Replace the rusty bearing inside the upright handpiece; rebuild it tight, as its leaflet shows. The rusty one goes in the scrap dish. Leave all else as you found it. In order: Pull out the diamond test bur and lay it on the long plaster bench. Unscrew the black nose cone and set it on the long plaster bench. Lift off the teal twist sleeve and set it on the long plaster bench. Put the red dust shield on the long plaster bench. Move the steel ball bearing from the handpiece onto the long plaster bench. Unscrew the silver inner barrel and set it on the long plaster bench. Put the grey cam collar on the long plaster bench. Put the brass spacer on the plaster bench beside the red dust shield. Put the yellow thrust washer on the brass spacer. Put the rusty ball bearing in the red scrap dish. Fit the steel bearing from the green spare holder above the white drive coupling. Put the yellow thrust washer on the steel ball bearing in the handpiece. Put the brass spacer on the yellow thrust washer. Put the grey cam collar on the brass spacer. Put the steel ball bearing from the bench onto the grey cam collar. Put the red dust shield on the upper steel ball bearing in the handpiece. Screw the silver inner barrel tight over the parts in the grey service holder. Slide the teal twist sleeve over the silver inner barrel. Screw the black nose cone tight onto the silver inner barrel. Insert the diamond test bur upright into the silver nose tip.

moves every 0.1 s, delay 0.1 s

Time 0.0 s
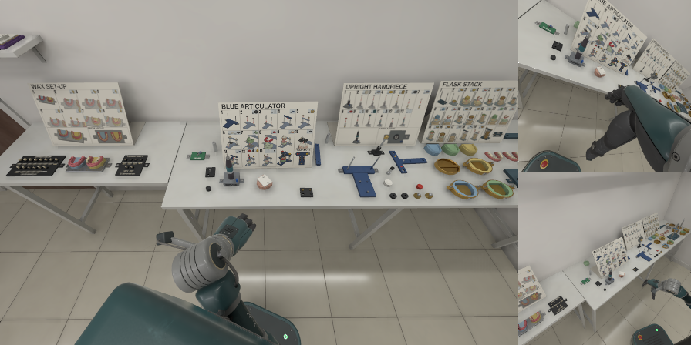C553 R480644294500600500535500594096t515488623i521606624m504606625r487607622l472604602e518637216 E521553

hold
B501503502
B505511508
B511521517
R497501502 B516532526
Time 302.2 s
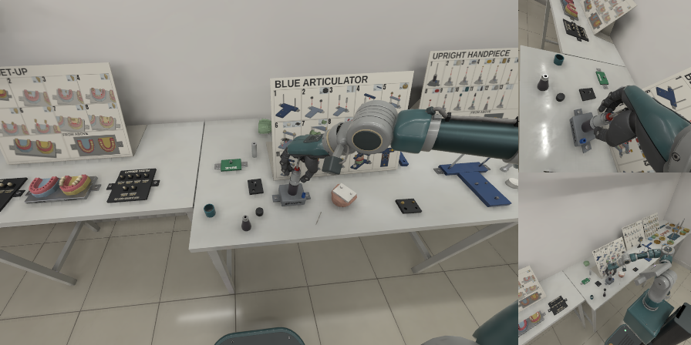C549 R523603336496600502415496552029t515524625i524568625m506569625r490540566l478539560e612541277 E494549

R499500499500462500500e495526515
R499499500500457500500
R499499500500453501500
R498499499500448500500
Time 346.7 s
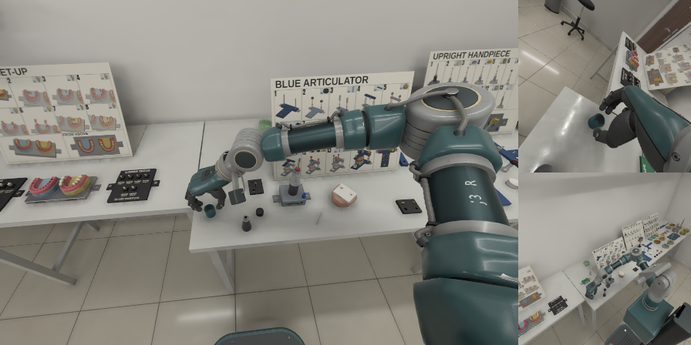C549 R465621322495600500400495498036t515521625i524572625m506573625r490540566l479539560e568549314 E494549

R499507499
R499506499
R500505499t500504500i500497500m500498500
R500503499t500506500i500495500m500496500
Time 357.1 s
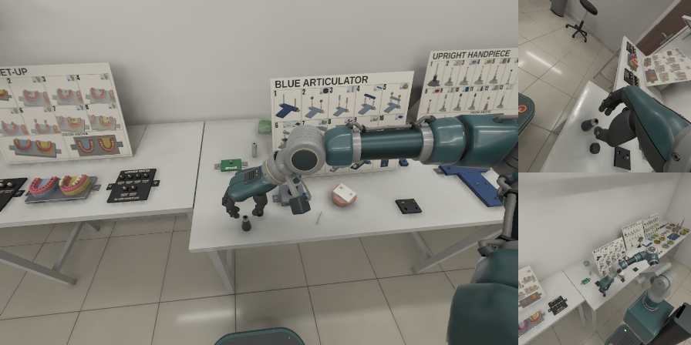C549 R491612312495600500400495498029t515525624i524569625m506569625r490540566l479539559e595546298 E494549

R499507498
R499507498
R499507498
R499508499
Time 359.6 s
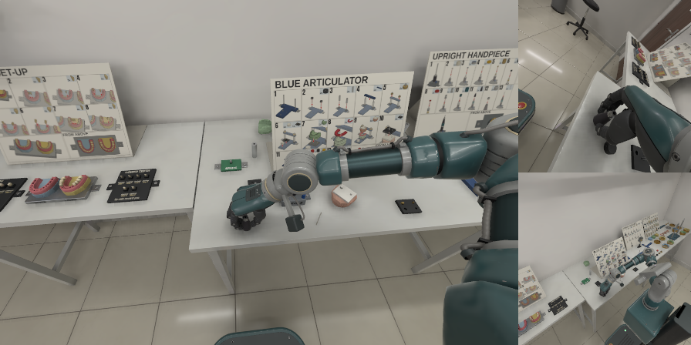C549 R491626312495600500400495498016t515531624i524563625m506563625r490540561l479540555e593552300 E494549

R499488499r500501497l500500498
R499484499
R499479498r500501498l500501498
R500475499
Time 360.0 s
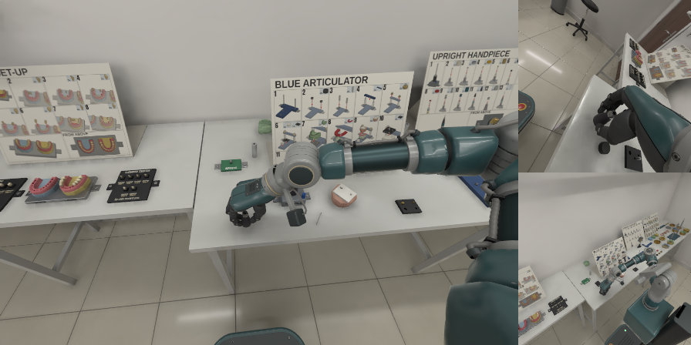C549 R491620312495600500400495498016t515531624i524563625m506563625r490541558l479541553e594550299 E494549

R504471503500502500500
R510468507500504500500r499501499e511485487
R517465511500506499500
R522463515500508499500
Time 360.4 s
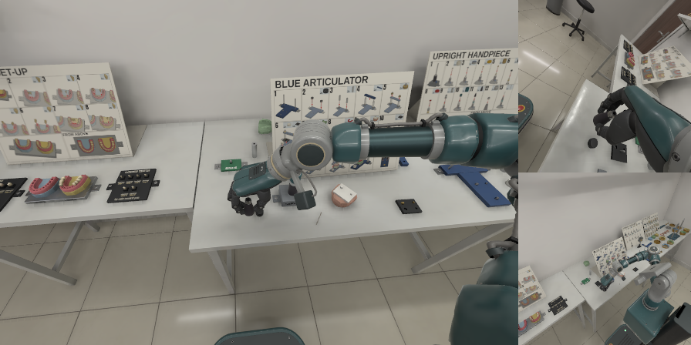C549 R494607314495600500400495502016t515531624i524563625m506563625r490542557l478541551e597544296 E494549

R528464519500510500500i498491497r500501499
R532465522500511500500
R534466524499512500500
R534467525500513500500
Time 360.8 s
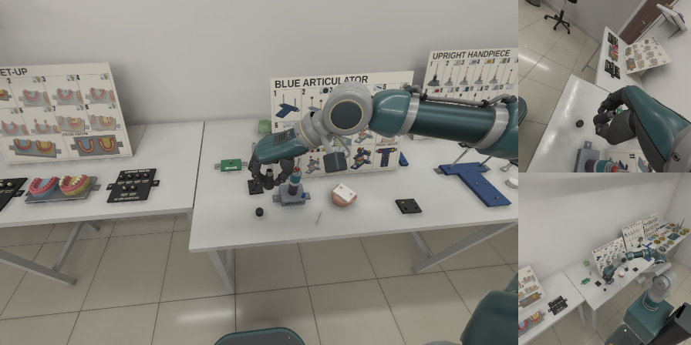C549 R509590325494600501402494520016t515531624i524563625m505563625r490542556l478541551e607541284 E494549

R531473523500512499500e512497482
R528479519500510499500e508496486
R522487515500508499500
R516495511500506499500
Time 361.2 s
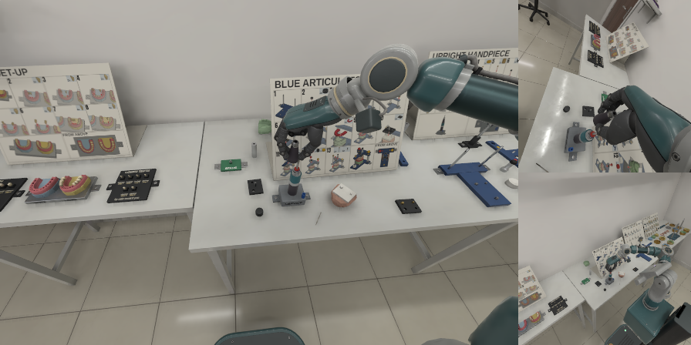C549 R520581333495600502406494533016t515531624i524563625m505563625r490542556l478541551e611540278 E494549

R508504506
R501510501
R499514499
R499515499
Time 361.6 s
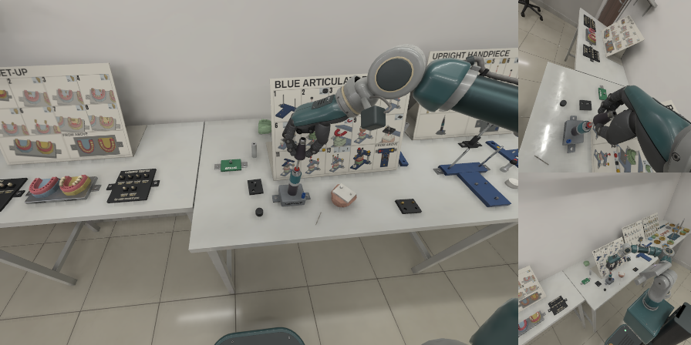C549 R523583335496600502407495537016t515531624i524563625m505563625r490542556l478541551e612541277 E494549

R499513499
R499508499
R499504499
hold
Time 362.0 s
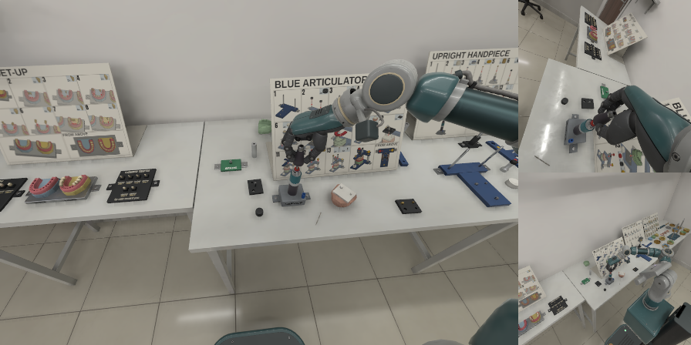C549 R523588336496600502407495537016t515531624i524563625m505563625r490542556l478541551e612543277 E494549

hold
hold
R499500499501500501500
R499501499501500502500
R499502499
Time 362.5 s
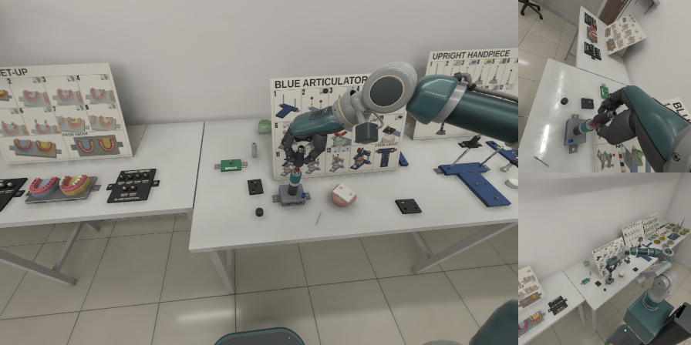C549 R523589336494600502407494537016t515531624i524563625m505563625r490542556l478541551e612544276 E494549

R499503499
R499504499
R499504499
R499504499
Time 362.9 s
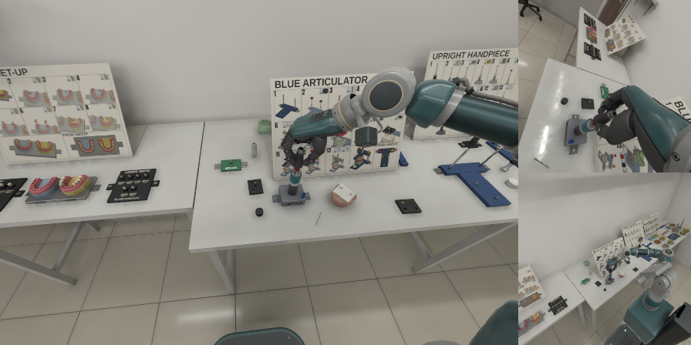C549 R523590336494600502407493537016t515531624i524563625m505563625r490542556l478541551e612544276 E494549

R499503499
R499502499
hold
hold
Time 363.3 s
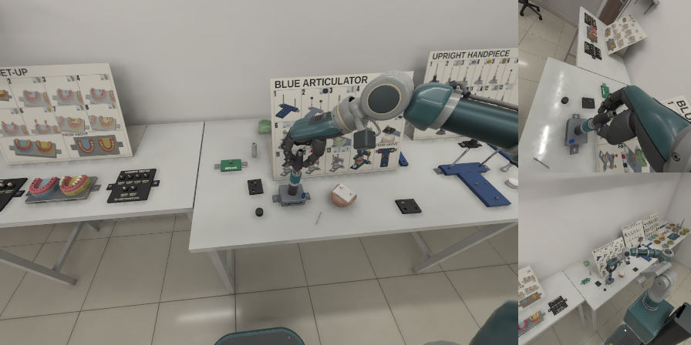C549 R523592336494600502407493537016t515531624i524563625m505563625r490542556l478541551e612545276 E494549

hold
R499501499500489500500
R499502499500477500500e493502512
R499503500500465499500
R499503500500456499500t501515496i498490497m501493498
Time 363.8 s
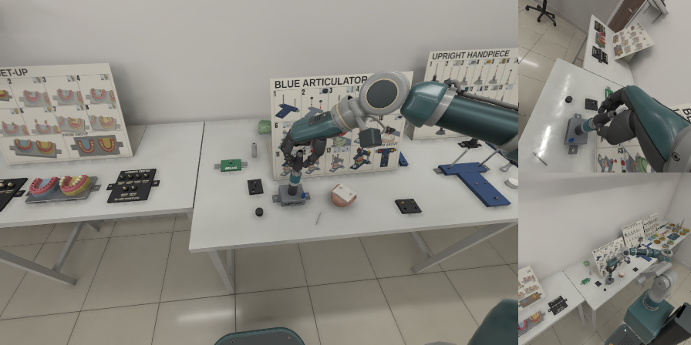C549 R523592336494600501402493521016t515531624i524563625m505563625r490542556l478541551e611545279 E494549

R499504500500451500500e474504535
R499503500500450500500e469500536
R498503500500450500500
R498503500500450499500
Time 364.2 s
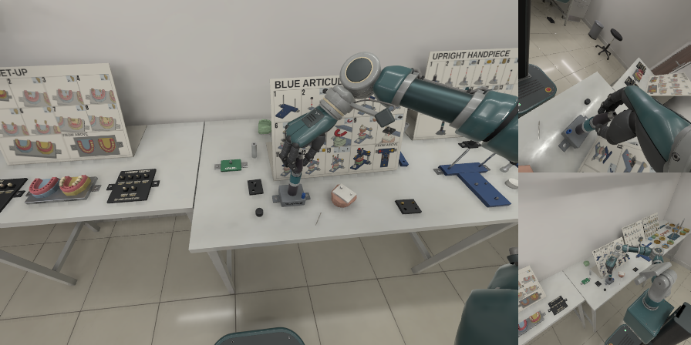C549 R523594336494600497411494454017t514531624i524562625m507563625r490542556l478541551e601546292 E494549

R499503500500451499500e461501532
R499504499500451499500
R499504499500451499500e462498524
R498503499500452499500e463486519
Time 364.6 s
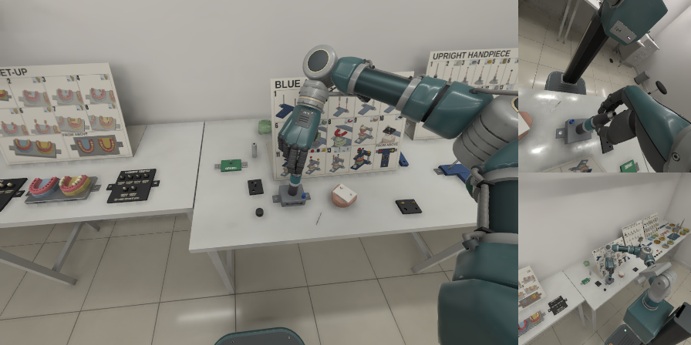C549 R523596336497600494465493407017t514530624i524562625m507563625r490542556l478541551e585547305 E494549

R498501499501459498500e470479512
R499501499501470498500e477478507
R500502499501483499500e486483503
R499502499
